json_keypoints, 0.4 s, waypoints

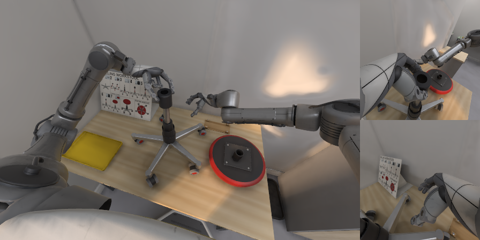R 673 120 899, -25 61 -75, 91 41 3, 79, tips 11 3 134, 25 99 136, 7 99 135, -11 43 71. L 522 203 1089, -34 -58 -74, -86 51 -1, 50, tips 13 -17 134, 26 -83 136, 6 -84 135, -11 -46 60. Base. Head 16 49. Camera 131 23 1423, 63 18 -75, 28 -96 0
{"right": {"points": [702.7, 46.0, 988.5, 627.6, 99.3, 897.0, 718.1, 140.1, 900.4], "thumb": [10.8, 3.0, 133.9], "index": [25.4, 98.6, 135.6], "middle": [7.3, 98.5, 135.4], "ring": [-10.8, 43.2, 71.3]}, "left": {"points": [562.8, 272.3, 1178.1, 492.2, 221.1, 1088.5, 552.5, 184.9, 1089.3], "thumb": [13.1, -17.1, 133.7], "index": [26.2, -82.9, 135.6], "middle": [6.2, -84.3, 135.3], "ring": [-10.7, -46.2, 59.8]}, "base": [0.0, 0.0, 0.000], "head": [0.284, 0.849]}

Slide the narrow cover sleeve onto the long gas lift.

{"right": {"points": [702.7, 46.0, 988.4, 627.6, 99.4, 896.9, 718.0, 140.2, 900.3], "thumb": [10.4, 3.0, 133.9], "index": [25.4, 98.8, 135.6], "middle": [7.3, 98.7, 135.4], "ring": [-10.8, 43.2, 71.4]}, "left": {"points": [562.5, 272.2, 1066.2, 498.2, 217.3, 976.6, 546.0, 188.6, 977.2], "thumb": [13.1, -39.2, 129.7], "index": [24.7, -71.7, 133.3], "middle": [6.5, -73.0, 132.2], "ring": [-10.7, -45.9, 60.2]}, "base": [0.1, 0.0, 0.000]}
